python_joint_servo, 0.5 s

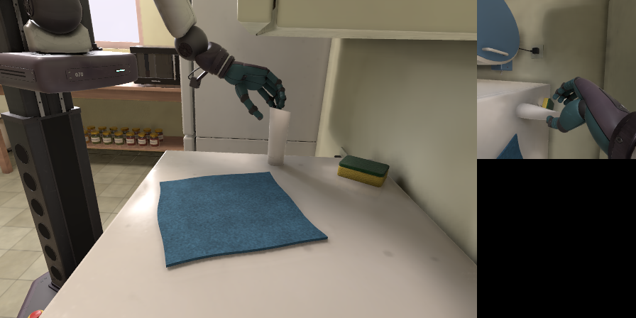R joints 10 47 31 121 1 -39 -82, 557 167 968, 67 -22 -71, 37 93 7, 39, tips 15 20 125, 21 73 126, 4 74 125, -12 74 122, -27 76 109. Torso joints 772. Camera 814 -469 1135, -42 82 -39, 88 47 3
arm.servo_j([0.171, 0.813, 0.544, 2.107, 0.013, -0.674, -1.435])
arm.gripper.move(0.039)
arm.move_thumb(0.015, 0.020, 0.125)
arm.move_index(0.021, 0.073, 0.126)
arm.move_middle(0.004, 0.074, 0.125)
arm.move_ring(-0.012, 0.074, 0.122)
arm.move_little(-0.027, 0.076, 0.109)
torso.move(0.772)

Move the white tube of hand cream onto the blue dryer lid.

arm.servo_j([0.225, 0.913, 0.540, 1.988, -0.078, -0.620, -1.440])
arm.gripper.move(0.020)
arm.move_thumb(0.015, 0.028, 0.125)
arm.move_index(0.021, 0.060, 0.126)
arm.move_middle(0.004, 0.064, 0.126)
arm.move_ring(-0.012, 0.064, 0.122)
arm.move_little(-0.027, 0.066, 0.109)
